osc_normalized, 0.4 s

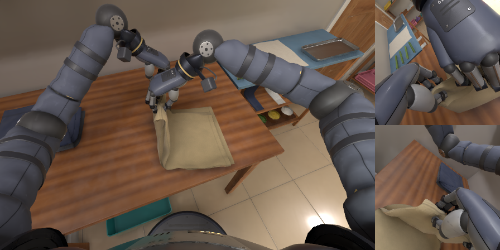R 456 71 183, -2 13 -99, -17 98 13, 4, tips 16 45 121, 22 64 125, 4 64 125, -12 59 122, -28 60 110. L 567 95 184, -2 11 -99, -25 96 11, 1, tips 24 -42 122, 28 -61 126, 3 -56 125, -13 -51 122, -27 -53 109. Base. Camera 122 -1 577, 57 -1 -82, -1 -100 0

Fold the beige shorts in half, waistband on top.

[0.040, -0.210, -0.030, 0.052, 0.008, 0.012, 1.00, 0.000, 0.000, 0.000, 0.000, 0.000, 0.000, 0.000, 0.000, 0.000, 0.000, 0.000, 0.000, 0.000, 0.000, 0.000, 0.049, -0.214, -0.030, 0.053, 0.008, -0.002, 1.00, 0.000, 0.000, 0.000, 0.001, 0.014, 0.001, -0.002, 0.011, 0.002, 0.000, 0.000, 0.000, 0.000, 0.000, 0.000, 0.000, 0.000, 0.000]
